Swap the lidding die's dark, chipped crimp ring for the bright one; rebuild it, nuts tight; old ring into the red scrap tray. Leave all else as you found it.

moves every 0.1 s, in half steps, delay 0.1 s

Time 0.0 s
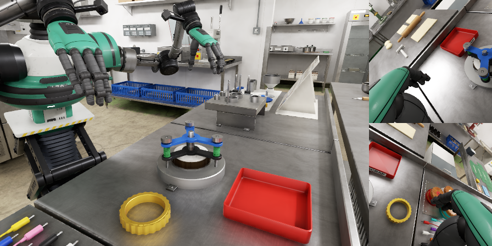C520 R453527364500600500570500429096t515488623i521606624m504606625r487607622l472604602e365515351 L516525453500600500430500571096t515512623i521394624m504394625r488393622l472396602e480529534

hold
B502505504
B506517516
B510532530
B514544540
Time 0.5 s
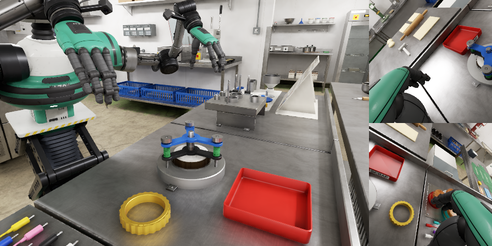C520 R459527367501600500572499431096t515488623i521606624m504606625r487607622l472604602e369515352 L519524458501600501428500569096t515512623i521394624m504394625r488393622l472396602e482529538

R513500510 B515549543
B514545541
B511534532
B506518517
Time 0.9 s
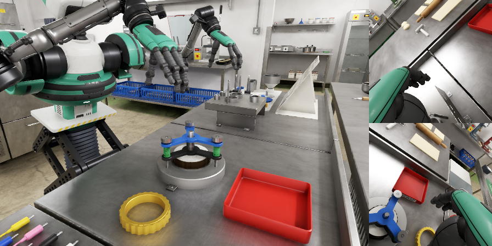C520 R492527391499600499580500440096t515488623i521606624m504606625r487607622l472604602e401515363 L540526489500600500420500560096t515512623i521394624m504394625r488393622l472396602e490529561

hold
hold
hold
hold
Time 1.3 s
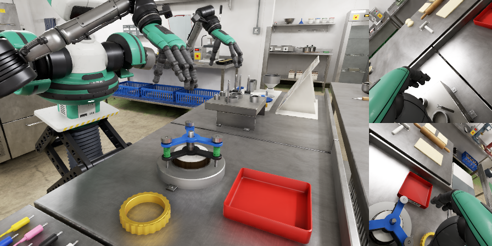C520 R493527393500600500581500442096t515488623i521606624m504606625r487607622l472604602e409515366 L540525491500600500419500558096t515512623i521394624m504394625r488393622l472396602e492529566

hold
hold
hold
hold
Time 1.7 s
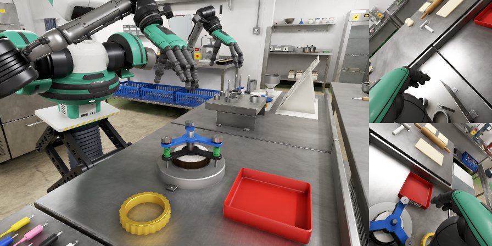C520 R494527394500600499581500442096t515488623i521606624m504606625r487607622l472604602e409515366 L541526492500600500419500558096t515512623i521394624m504394625r488393622l472396602e492529566

hold
hold
hold
Rr500498500
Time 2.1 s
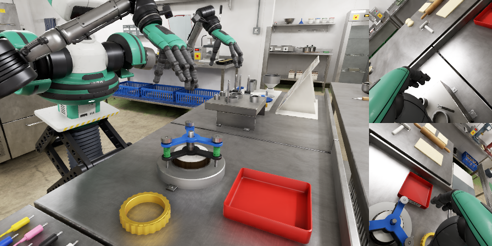C520 R494527394500600500581500442096t515488623i521606624m504606625r487607622l472604602e409515366 L541525492500600500419500558096t515512623i521394624m504394625r488393622l472396602e492529566

Ri501500500m501500500r500475500l501490505
Ri502500500m502500500r501445484l504460505
Ri502500500r502442458l507438483
Rr502463447l506449456
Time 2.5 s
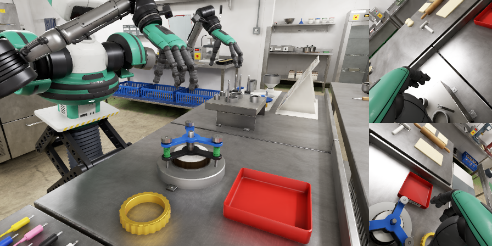C520 R494527394500600500581500442096t515488623i523605624m505606625r488563614l475576610e409515366 L541525492500600500419500558096t515512623i521394624m504394625r488393622l472396602e492529566

Rl503477457
Rl500498475
Rr500501497l500501494
Rr500500498l501500498
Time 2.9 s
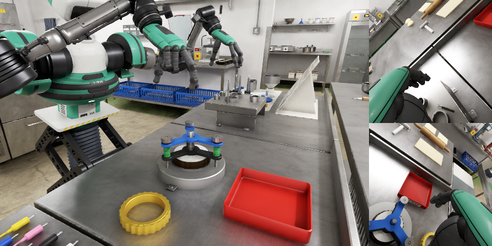C520 R494527394500600500581500442096t515488623i523606624m506606625r490540567l478538562e409515366 L541525492500600500419500558096t515512623i521394624m504394625r488393622l472396602e492529566

Rl501500498 Li499500500m500508500r500502501
Li497500500m500530494r500525500l501510505
Li495500500m501553474r501555484l504540505
Li495500500m502550454r502559458l507562483
Lm502529458r502537446l506551456
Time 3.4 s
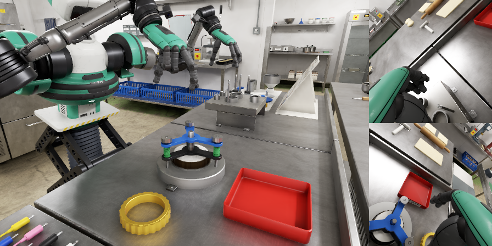C520 R494527394500600500581500442096t515488623i523606624m506606625r490540566l479538560e409515366 L541525492500600500419500558086t515512623i518395624m505428617r488423620l473411609e492529566

Lm501509476r501512463l503523457
Ll500501476
Lm500500498r500499497l500499492
Lr500499499l500499497
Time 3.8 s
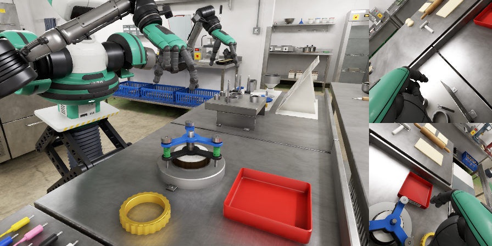C520 R494527394500600500581500442096t515488623i523606624m506606625r490540566l479538560e409515366 L541525492500600500419500558072t515512623i515395624m506457575r490460568l479462564e492529566

hold
Ll501500498
hold
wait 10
R504506512500502500500t500503501i500494501m500497500
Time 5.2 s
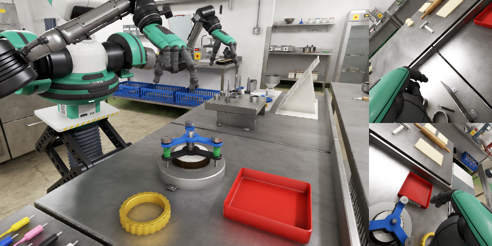C520 R494527394500600500581500442096t515488623i523606624m506606625r490540566l479538560e409515366 L541525492500600500419500558072t515512623i515395624m506456575r490459566l479461560e492529566

R510514527500506500500t500508501i500489501m500492500
R520530550500510500500t500512501i501486501m500488500e531494520
R528542565500514500500t500511500i501488500m500488500e540490527
R529552571500516500500t500511500i500489500m500488500e542494531
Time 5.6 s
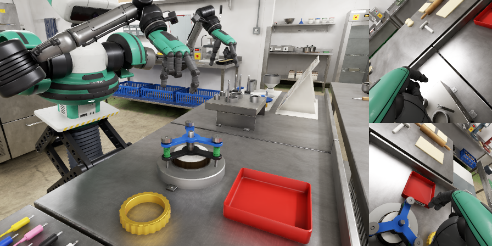C520 R497532401500600500578500437081t515498624i524592626m506596625r490540566l479538560e412515368 L541525492500600500419500558072t515512623i515395624m506456575r490459566l479461560e492529566

R527558567500514500500t500512500i500496500m500488500e538490531
R523560557500510500500t500507500i500496500m500495500e534496530
R518560548500508500500t500505500i500496500m501495500
R513550535502506500500t500504500i500497500l500501499
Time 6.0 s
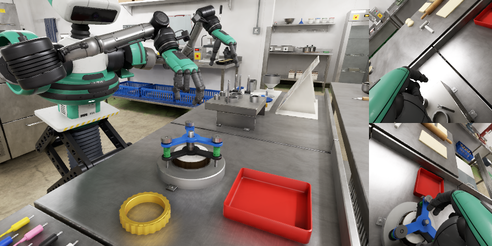C520 R503544414500600499572500430060t515509624i524584626m506585625r490540566l479538560e421513375 L541525492500600500419500558072t515512623i515395624m506456575r490459566l479461560e492529566

R509534523502504500500t501519498i499491499m500490498r500501498l500500498
R505516509t500503500i500498500m500498500r500501500l500500499
Rt500496500i500501500m500501500r500500501
R498500500t499491501
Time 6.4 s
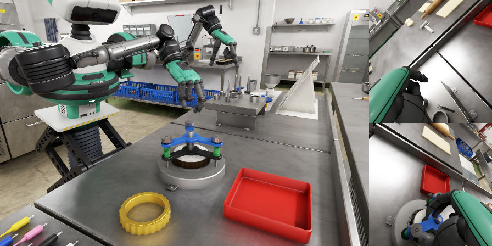C520 R504550418500600500570500429044t516519624i523578625m506579625r490540565l478539559e425516378 L541525492500600500419500558072t515512623i515395624m506456575r490459566l479461560e492529566

hold
Ri500501500
hold
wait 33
R500512500t500503500i500497500m500498500
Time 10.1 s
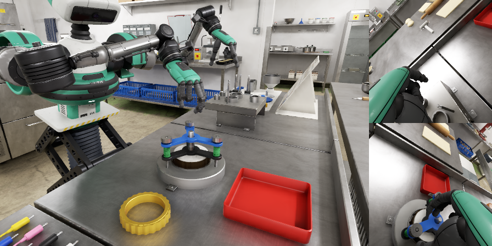C520 R504550418500600500570500429054t515512625i524581625m507581625r490540566l478539559e425516378 L541525492500600500419500558072t515512623i515395624m506456575r490459566l479461560e492529566

R500526500t500505500i500495500m500495500
R500540500t500505500i500495500
R500548500t500505500i500495500m500495500
R500542500t500504500i500495500m500496500
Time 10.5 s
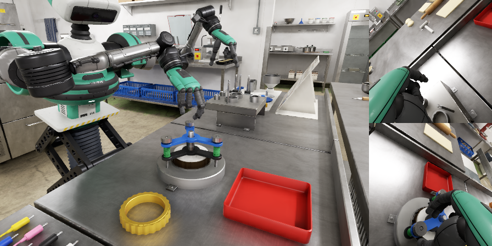C520 R504557418500600500570500429045t515516625i524576625m506577625r490540566l478539559e424518378 L541525492500600500419500558072t515512623i515395624m506456575r490459566l479461560e492529566

R500532500t500504500i500495500m500496501
R500516500t500505500i500495500m500496500
Rt500505500i500495500m500495500
Rt500505500i500495500m500495500
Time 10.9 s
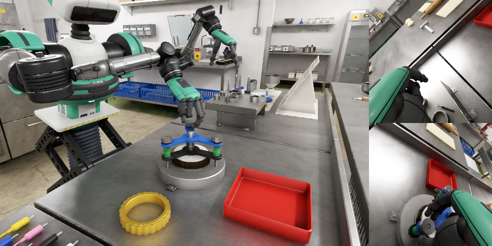C520 R504563418500600500570500429034t515522625i524570625m506571625r490540566l478539559e424521377 L541525492500600500419500558072t515512623i515395624m506456575r490459566l479461560e492529566

Rt500505500i500495500m500495500
Rt500505500i500495500m500495500
Rt500506500i500495500m500495500
Rt500503499i500499499m500499499
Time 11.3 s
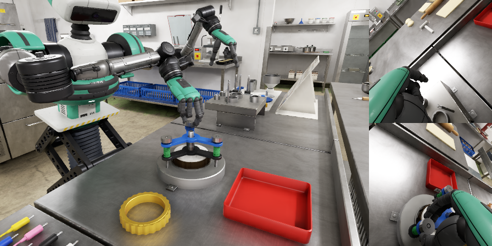C520 R504563418500600500570500429024t515526625i524565626m506566626r490540566l478539559e424521377 L541525492500600500419500558072t515512623i515395624m506456575r490459566l479461560e492529566

Rt501514496i499494498m500494497r500500499l500501499
Rt502526491i498488496m499489495r500500497l501501498
Rt503533486i498484494m499485493l501501497
Rt503532487r500500497
R500498498500498500500i497484494m499484493r500500497l501500498
R500498498500482500500i497485495r500500497l500500498
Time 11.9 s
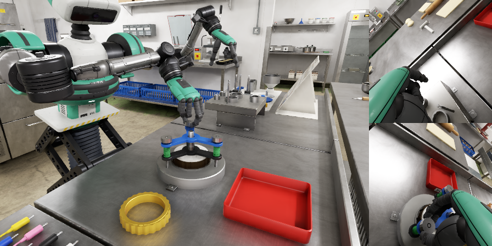C520 R504563419500600500570500429020t515529624i525563625m506565625r490540563l479540556e424522377 L541525492500600500419500558072t515512623i515395624m506456575r490459566l479461560e492529566

R500498498498464498500m500485494r500500497l500500498
R500498498500454498500
R500498498500452500500t501532487r500501497l500501498
R502498500500452500500
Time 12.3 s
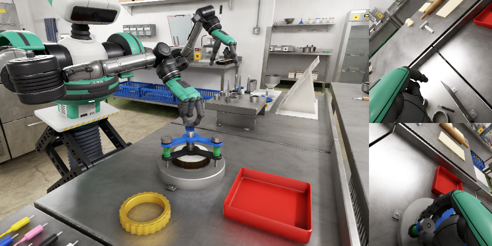C520 R504563418500600500584500445019t519529624i524563625m506563625r490540560l479540554e420522374 L541525492500600500419500558072t515512623i515395624m506456575r490459566l479461560e492529566

R502498500500450500500t495531487i497484494m500488495l500501498
R500496502500450500500
R500496502500452498500t491531487i498483494m500490496r500501499l500501499
R500496502502452498500t489531487
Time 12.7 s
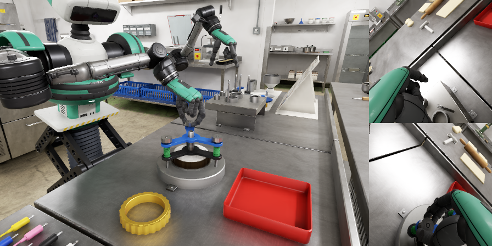C520 R504563418499600499597501477018t525529624i523564625m506561624r490541557l478541552e414522369 L541525492500600500419500558072t515512623i515395624m506456575r490459566l479461560e492529566

R500496502502450500500
R500498502500450500500t488531487r500501499
R502498498500454498500t493531487i498485495m499487494
R501498496500472500500
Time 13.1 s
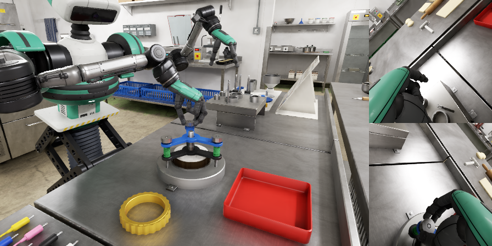C520 R504563419500600500599500513019t515529624i524562625m507564625r490542556l478542551e410524367 L541525492500600500419500558072t515512623i515395624m506456575r490459566l479461560e492529566

R503498494500490500500t501532487i497488496m499485493r499501500
hold
hold
hold
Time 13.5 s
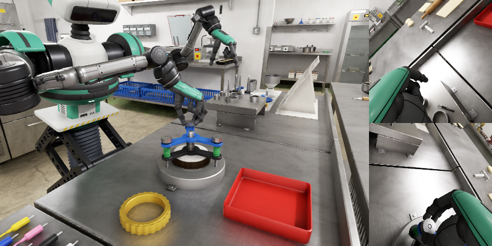C520 R504563419500600500597500526019t512529624i524561625m506565625r489543556l478542551e410525366 L541525492500600500419500558072t515512623i515395624m506456575r490459566l479461560e492529566

Rt503532487i498487495
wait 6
Rt504532487
hold
hold
hold
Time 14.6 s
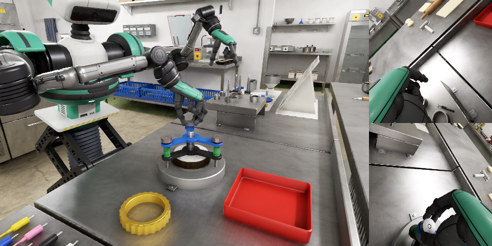C520 R504563419500600500597500526019t514528624i524561625m506564625r489543556l478542551e410525366 L541525492500600500419500558072t515512623i515395624m506456575r490459566l479461560e492529566

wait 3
R503496494t502517495i498493498m500492497
Rt499500500i500499500m500499500
R501494494t500499500i500501500m500501500
Rt499499500i500501500m500502500
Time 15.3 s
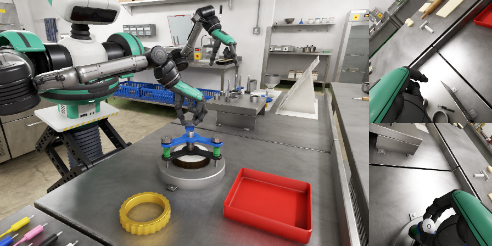C520 R504563419500600500597500526021t515527625i524562625m507565625r489543556l478542551e410525366 L541525492500600500419500558072t515512623i515395624m506456575r490459566l479461560e492529566

Rt499499499i500502499m500502499
R501498494i500502500m500503500
R505500475500510500500t500493499i499509499m500508500r500498503l501498502
R502502455500520500500i499510500m500506501r501497504l500499503
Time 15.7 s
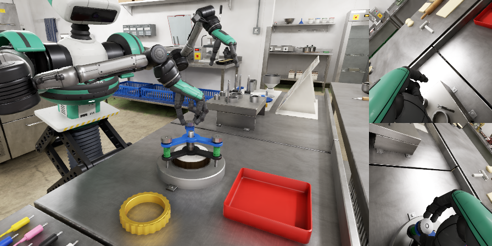C520 R504562418500600500597500525027t514525624i525565625m507567625r489543556l478542551e410524366 L541525492500600500419500558072t515512623i515395624m506456575r490459566l479461560e492529566

R483502458500524500500t501496500m500503500r500498506l501498505
R463500481500524500500t501500500i500502500
R465500523500524500500t501501501i500499500r500500503l500500502
R481500557500524502500r500500502l500500502
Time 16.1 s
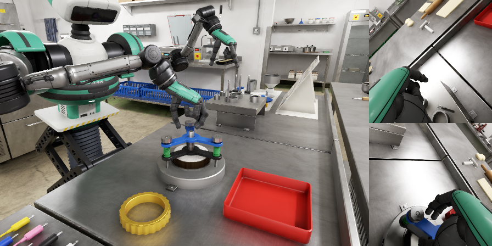C520 R501562411501600500600499510040t515519624i524575625m507573625r490540562l479540556e405524363 L541526492500600500419500558072t515512623i515395624m506456575r490459566l479461560e492529566

R498500579500522502500t500501500i500497500r500500502
R509500586500520502500t500501500i501491500r500500502
R541500549500520502500i501489499r500500502l501500501
R570498499500522500500i500497500m500492499l501500501
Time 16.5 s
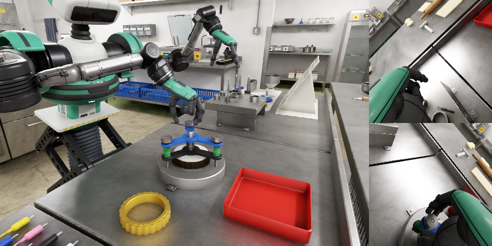C520 R501562423500600500600500492042t515520624i523575626m506580626r490540565l478540558e412523368 L542526491500600501419500558072t515512623i515395624m506456575r490459566l479461560e492529566

R554498463500524500500i500501500m500498500
R513502448500522500500l500500501
R490500441500514500500m500501500
R480500438t491503500
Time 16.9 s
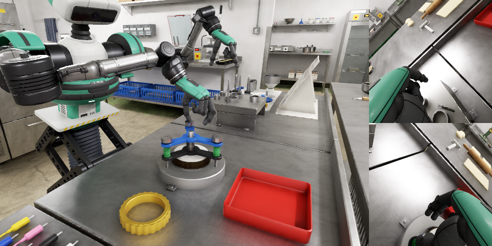C520 R510562419500600500597500476039t523518625i523573625m507572625r490540566l479539559e418522372 L541526492500600500419500558072t515512623i515395624m506456575r490459566l479461560e492529566

R450502456t488506500
R428502487t488513499
R448502533t496505499
R488498560t499501500
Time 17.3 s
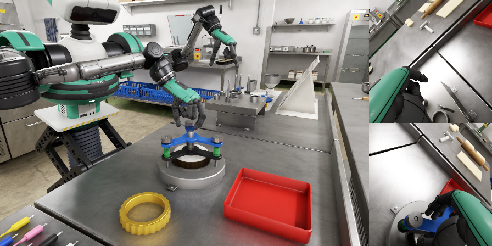C520 R500562412500600500596500473038t516520625i523573625m506573625r490540566l479539559e409522366 L541526491500600500419500558072t515512623i515395624m506456575r490459566l479461560e492529566

R516498575
R526500577t501499500i501493499
R547500538i501490499m501495499
R567498487i501497500m501492499
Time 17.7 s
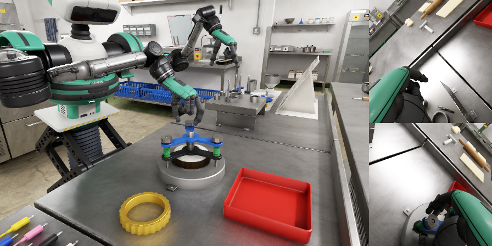C520 R502562424500600500596500472041t515521625i523575625m506580626r490540566l479539559e416521371 L541526491500600500419500558072t515512623i515395624m506456575r490459566l479461560e492529566

R545500456i501500500m500498499
R508502449i500501500
R489500443m500501500
R480500440t490502499
